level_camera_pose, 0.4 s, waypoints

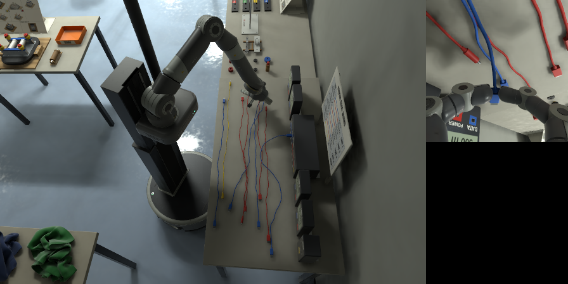R 179 1433 1152, 24 90 38, -75 -8 66, 7, tips 0 -18 159, 30 126 156, 0 12 161, -30 124 158. Base. Camera 1507, -7 86 51, 100 8 0
R545858538524590538425492566007t500500500i500500500m500500500r500500500 B500500500

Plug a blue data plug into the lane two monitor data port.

R550857537534590528446495584000t500519487i500500501m500472480r500504496
